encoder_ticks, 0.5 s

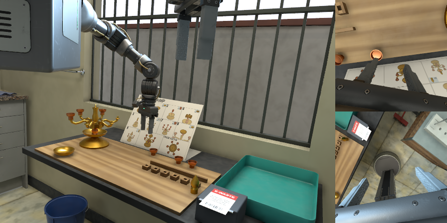R joints 122 27 -93 140 -75 27 -154, 351 -164 466, 0 0 -100, 0 -100 0, 110. L joints 79 70 -115 90 -55 -4 132, 404 561 131, 0 1 -100, -39 92 1, 60. Torso joints 932. Camera 215 -570 437, 24 95 -18, 97 -23 8
3440,2358,994,3646,1200,2359,300,110,2942,2844,742,3069,1425,2001,3555,60,932

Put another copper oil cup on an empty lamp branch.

3440,2359,994,3646,1200,2359,300,110,2863,2734,763,2980,1475,2003,3645,60,932
